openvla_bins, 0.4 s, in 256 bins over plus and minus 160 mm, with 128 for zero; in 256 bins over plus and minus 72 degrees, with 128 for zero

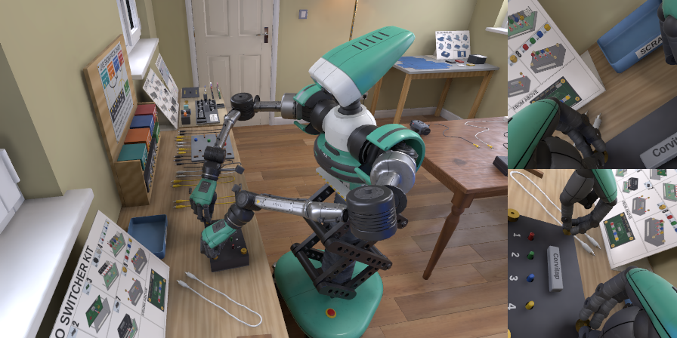R -159 170 1083, -1 85 53, -36 49 -79, 3, tips 15 37 124, 24 57 125, 6 54 124, -10 40 66, -21 39 59. L -118 257 951, -2 84 54, 97 -12 22, 0, tips 16 -43 123, 24 -55 124, 6 -52 122, -10 -40 62, -21 -40 56. Base. Camera 805, 1 -84 -54

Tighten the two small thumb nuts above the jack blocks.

128 128 127 128 172 157 19 128 128 128 128 128 128 128 129 128 128 128 128 128 128 128 128 128 127 127 173 156 0 127 130 129 128 128 128 128 128 128 127 127 127 128 128 127 128 128 128
